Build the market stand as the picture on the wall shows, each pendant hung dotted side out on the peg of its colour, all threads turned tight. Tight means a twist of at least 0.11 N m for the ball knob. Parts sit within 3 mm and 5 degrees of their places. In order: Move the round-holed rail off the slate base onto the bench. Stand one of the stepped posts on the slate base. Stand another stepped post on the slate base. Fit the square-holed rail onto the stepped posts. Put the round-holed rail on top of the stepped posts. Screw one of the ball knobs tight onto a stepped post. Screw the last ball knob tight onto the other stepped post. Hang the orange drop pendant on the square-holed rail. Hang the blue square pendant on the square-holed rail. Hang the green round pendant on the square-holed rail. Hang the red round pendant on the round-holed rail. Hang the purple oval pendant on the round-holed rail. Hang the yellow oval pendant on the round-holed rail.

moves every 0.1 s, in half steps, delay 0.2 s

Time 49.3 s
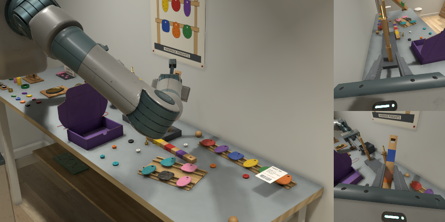C523 R502651638502546589597522487025e491607494 L455677715555550433423500436042e337625736

R474468543505480495500e571414557
R478474534501482496500e571402561
R481476529501482496500e567392566
R479476528501482496500
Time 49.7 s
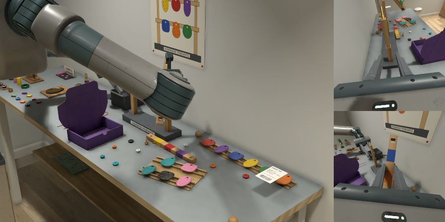C523 R497645648491539592598519501025e501598503 L454677715555550433423500436042e337625736

R482476527501482496500
R481476529499482496500
R483476531497480493500e546378598
R477474538492476492500
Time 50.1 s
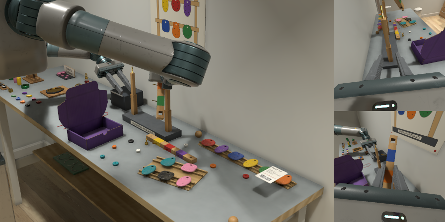C523 R493641653482538591598517512025e512580515 L454677715555550433423500436042e337625736

R472472545486470489500
R471470549483468486500e516342659
R470470551477466483500e497342671
R470472555474466480500e475342679
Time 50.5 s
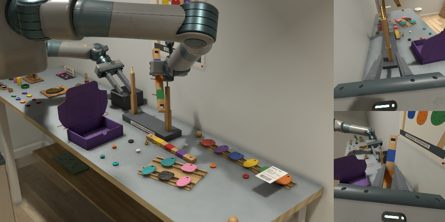C523 R490637660472542586596514524025e519559533 L455677715555550433423500436042e337625736

R467472558468464477500e456352681
R464478560465466474500e441370675
R465482564460468469500e428390670
R465490566458470466500e414404669
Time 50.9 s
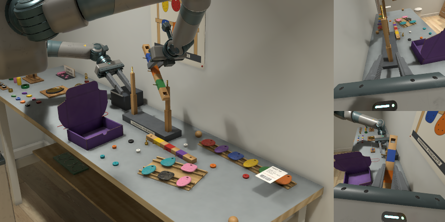C523 R485632669461557573590509542025e516532561 L455677715555550433423500436042e337625736

R469502567457474462500e403426669
R472518561460478460500e401452662
R479532551467484466500e418482631
R484540533477490474500e444508598
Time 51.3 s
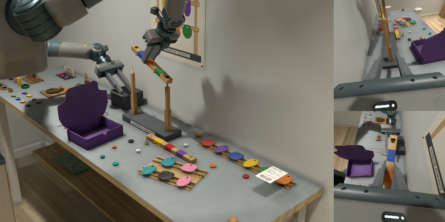C523 R479630681462579549582504557025e502514590 L454677715555550433423500436042e337625736

R492542517487496485500e477526558
R497538503
R500528498
R498520498
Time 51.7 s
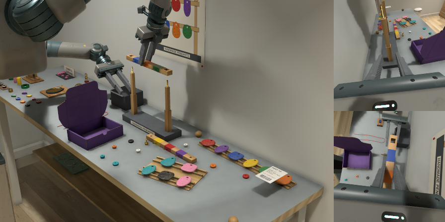C523 R476637688473591532578500563025e491513608 L454677715555550433423500436042e337625736

R498510498
hold
hold
hold
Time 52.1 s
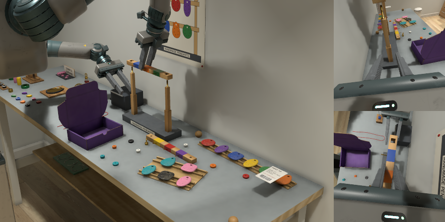C523 R476641689474591532578500563025e491516610 L455677715555550433423500436042e337625736

hold
hold
hold
R499498496
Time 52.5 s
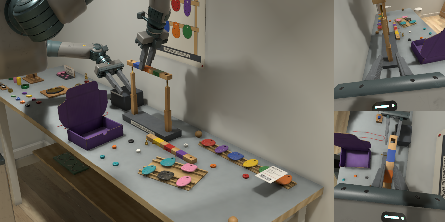C523 R476641689474591532578500563025e492516610 L454677715555550433423500436042e337625736

R499498494
hold
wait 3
R498502498
R498508498
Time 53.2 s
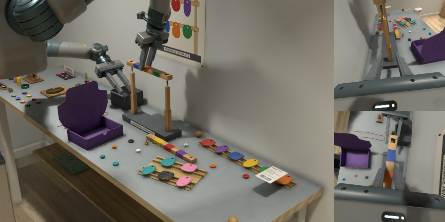C523 R476641688474591532578500563025e492516610 L454677715555550433423500436042e337625736

R501520496
R501528496500500498500
R501532496
R498530498e511534506
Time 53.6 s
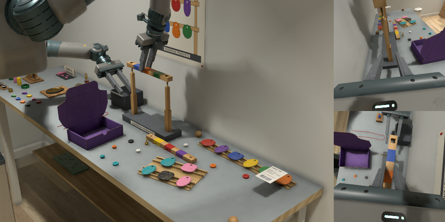C523 R476644688474591532578500563025e492517610 L454677715555550433423500436042e337625736

R498526498
R499522496
R501514496
R501510496
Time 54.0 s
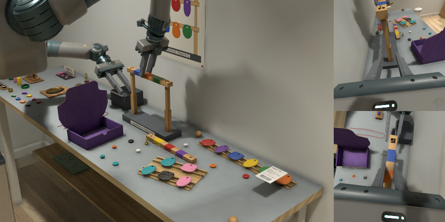C523 R476649688475592532578499563025e493522611 L454677715555550433423500436042e337625736

hold
hold
R498498498
hold
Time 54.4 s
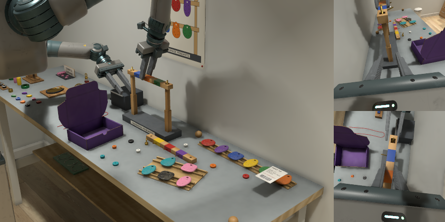C523 R477651688475592532578499563025e494524611 L454677715555550433423500436042e337625736

hold
R498506498
R498516498
R498534498
R501550496e517556508
R501564496e519568508
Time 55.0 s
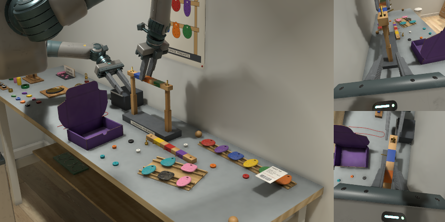C523 R476653688475592532578499563025e494525612 L454677715555550433423500436042e337625736

R501570496e519576508
R499570496e514574509
R499566496
R498554498 L498496498
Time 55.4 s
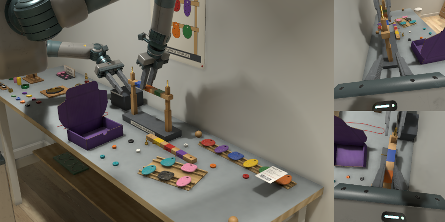C523 R477664688475591531578500563025e497534613 L454677715555550433423500436042e337625736

R498540498
R498524498
R499514496
hold
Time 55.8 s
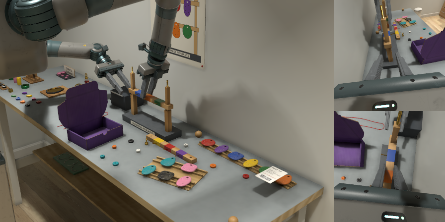C523 R477673688475591532578499563025e498543615 L454677715555550433423500436042e337625736

hold
hold
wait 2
R498500498500498500517
hold
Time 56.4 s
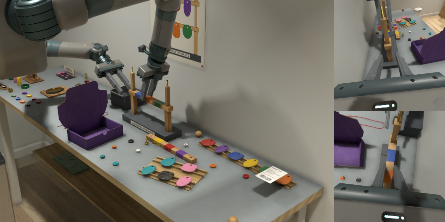C523 R477675688475591532578499563025e498545615 L454677715555550433423500436042e337625736

hold
hold
R498494498
R501490496
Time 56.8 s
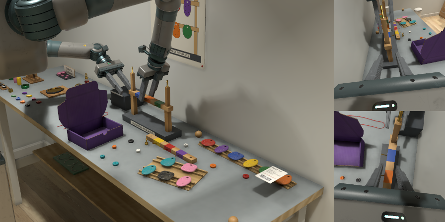C523 R477675688475592531577499564042e498545615 L454677715555550433423500436042e337625736

R501482496
R501470494
R501452494
R504432493
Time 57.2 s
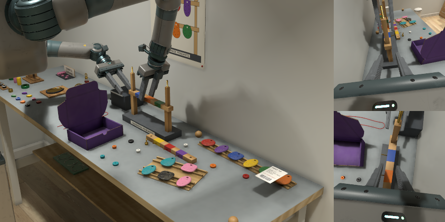C523 R477673688475592531577499564042e498544614 L454677715555550433423500436042e337625736

R504412493
R502394492
R500392484
R499402467498500498500
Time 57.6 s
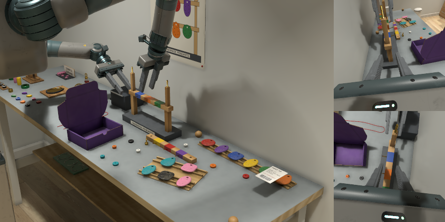C523 R477662687475591532577499563042e498536612 L454677715555550433423500436042e337625736

R502432445497500495500
R505468421495500493500
R509506402495500493500e521482449
R516538389493500492500e545520434
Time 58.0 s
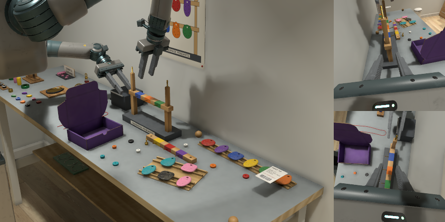C523 R478647682477592531577498563042e497521606 L454677715555550433423500436042e337625736

R524560382493498494500e565552420
R532576382493498494500e570574415
R541584386493500494500e569586411
R548590394493500494500e563594411
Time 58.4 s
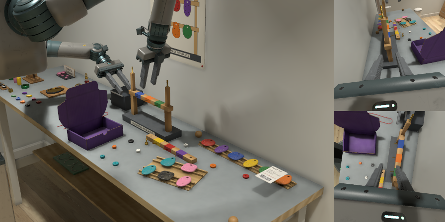C523 R481653663481594528577497564042e502520596 L454677715555550433423500436042e337625736

R554592401493500496500e558606406
R557596408493500496500e554622395
R557598416492500498500e544630393
R552596430e532630403
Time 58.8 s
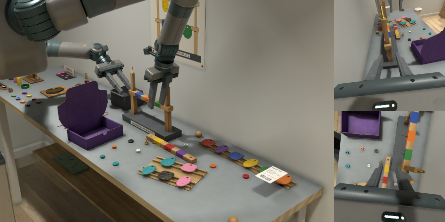C523 R490669646483596524577498564042e513535581 L454677715555550433423500436042e337625736

R541588445496500499500e519620424 Le506506499
R526574465e508602444
R513562478e503584468 Le509500496
R504546491e499562485
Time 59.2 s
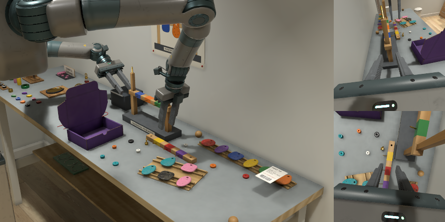C523 R498685635483596521577500564042e519556564 L455676715555550433423500436042e337625737

R498534498e498550491
R497518503e497538493
R498510502e497530493
hold
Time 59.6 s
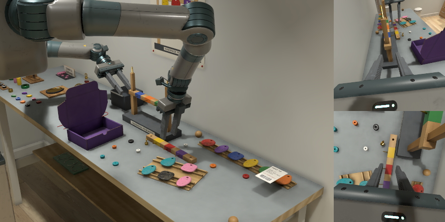C523 R499693634483596520577500564042e520568560 L454677715555550433423500436042e337625736

hold
R498498500500500500500
R498498500
hold
hold
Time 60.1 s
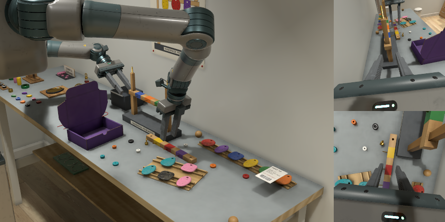C523 R499694634483597520577500564042e519571558 L454677715555550433423500436042e337625736

hold
hold
R498498500
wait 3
R496504499e498514498
R496510499e497526495
R494520501500502500500e495540495
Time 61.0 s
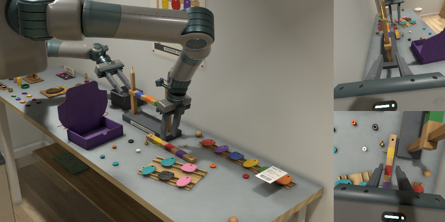C523 R499694634483597520577500564042e519571559 L454677715555550433423500436042e337625736

R493528503e493552496
R493538505e491558496
R492540507e489556502
R493536505500500498500e490546506
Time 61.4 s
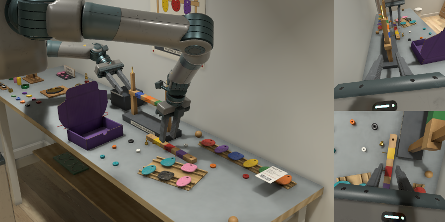C523 R498697635483597520577500563042e519576557 L454677715555550433423500436042e337625736

R493530505e493530515
R495522503e495520513
R497512503e496516509
R498506500e497510503
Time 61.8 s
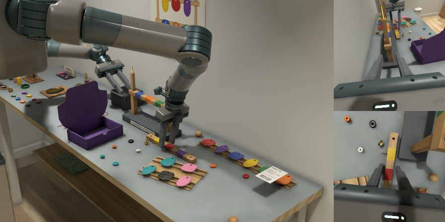C523 R497704636484597520577500563042e517584558 L454677715555550433423500436042e337625736

hold
hold
hold
R498498498500500500475
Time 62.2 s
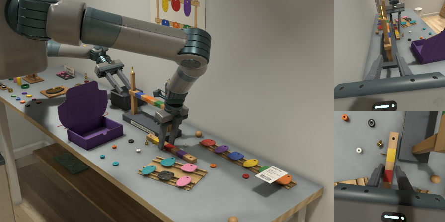C523 R497706636484597520577500563042e517585558 L454676715555550433423500436042e337625736

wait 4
R498498498500500500490
hold
hold
R498494498
R498488498
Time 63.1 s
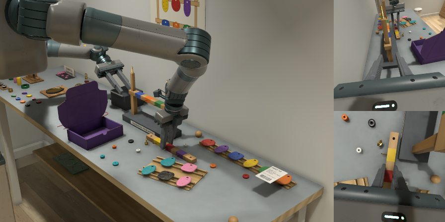C523 R497706636484597520577500563025e517585558 L454677715555550433423500436042e337625736

R500474500
R498462500
R493444503
R488428508
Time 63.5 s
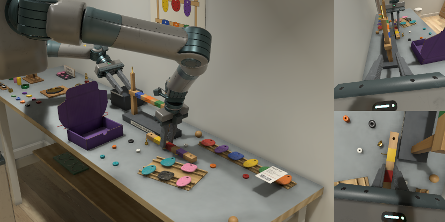C523 R497703636484597520577500563025e517584558 L454677715555550433423500436042e337625736

R482412518498500502500
R471402528e508442520
R462392543495498503500e506436536
R453386555497498503500e503432550
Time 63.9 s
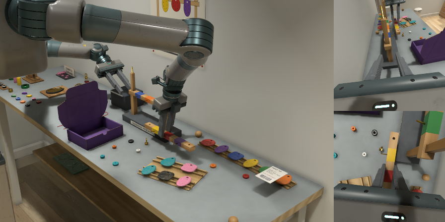C523 R495691638484597520578500563025e519578557 L454676715555550433423500436042e337625736

R448386566497498505500e500438557
R449388573e496436565
R454388578
R459390583
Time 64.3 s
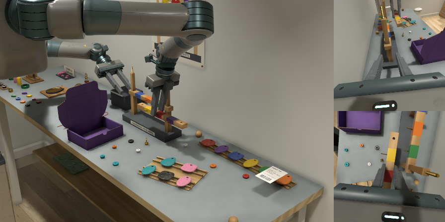C523 R488673648482597518577503564025e519566563 L454677715555550433423500436042e337625736

R464392588500502500500
R469396594
R474400599502502498500
R480408600505502497500
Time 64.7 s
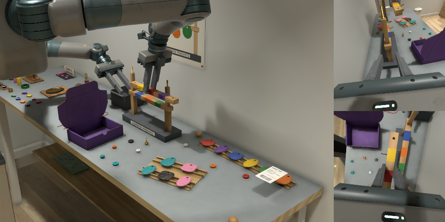C523 R481654663481597517577504563025e517556575 L454677715555550433423500436042e337625736

R486428593
R490448582505500497500e473478568
R494474562
R496494546
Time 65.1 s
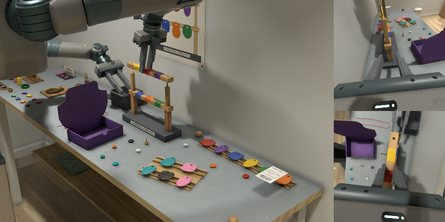C523 R477640680483597518578502563025e513548588 L454677715555550433423500436042e337625736

R497512524502500498500
R498520510
R500518500
R501514496
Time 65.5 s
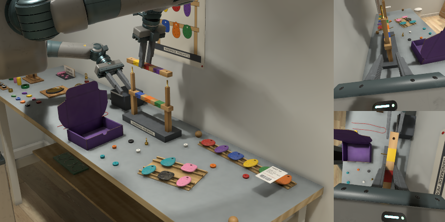C523 R477639688483597520578501563025e510548596 L454677715555550433423500436042e337625736

hold
hold
hold
R498498498
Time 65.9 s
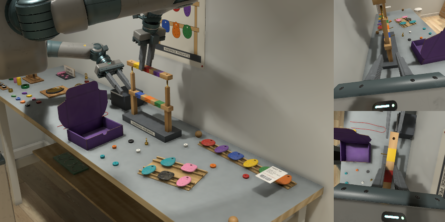C523 R477642688483597520578500563025e510550596 L454677715555550433423500436042e337625736

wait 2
R499500496
R499502494500500498500
R499506494
R499508496
R499510496
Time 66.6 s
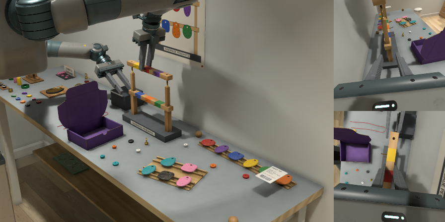C523 R477642688484597520578500563025e510550596 L454677715555550433423500436042e337625736

R499510496
R501510496
R500510498
R500512498
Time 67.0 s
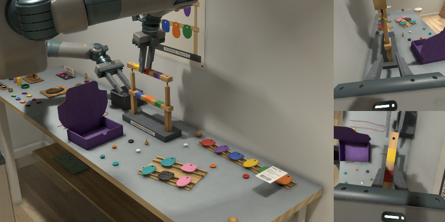C523 R477644688484597520578500563025e510551597 L454677715555550433423500436042e337625736

R498512498
R499512496
R499510496
R499510496
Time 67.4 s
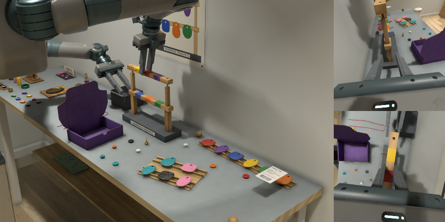C523 R477647688484597520578500563025e510552597 L454677715555550433423500436042e337625736

R498510498
R498510498
R500510498
R501506496
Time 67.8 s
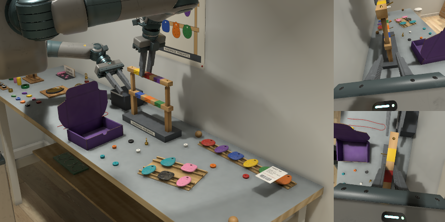C523 R477649688484597520578500563025e510554597 L454677715555550433423500436042e337625736

hold
R499502496
hold
hold
